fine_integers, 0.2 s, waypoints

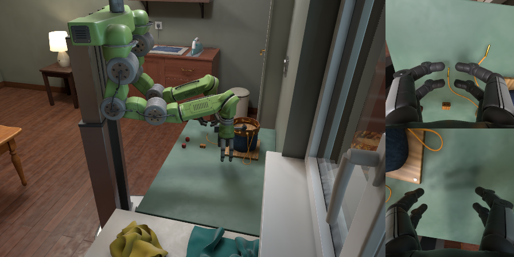R 500 -171 891, 0 0 -100, 6 -100 0, 99, tips 19 -58 147, 18 58 147, -18 57 147, -18 -57 147. L 436 158 847, 1 0 -100, 99 -16 1, 17, tips 18 17 131, 18 -16 130, -18 -16 130, -18 16 130. Base. Camera 381 -1290 1638, -2 87 -49, 100 3 0
50046,-17145,89058,-31393,-875,45,9932,1872,-5756,14672,1842,5777,14707,-1842,5737,14689,-1842,-5730,14683,43609,15806,84650,23912,20353,119,1688,1836,1651,13090,1842,-1638,13038,-1842,-1624,13047,-1842,1646,13040,0,0,0

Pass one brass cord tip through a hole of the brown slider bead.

50058,-17127,89097,-31366,-1559,60,8553,1872,-5255,14672,1842,4677,14707,-1842,4637,14689,-1842,-4630,14683,44364,16318,85696,20998,23445,6,1650,1835,1645,13090,1842,-1621,13106,-1842,-1606,13041,-1842,1655,13033,-10,43,6
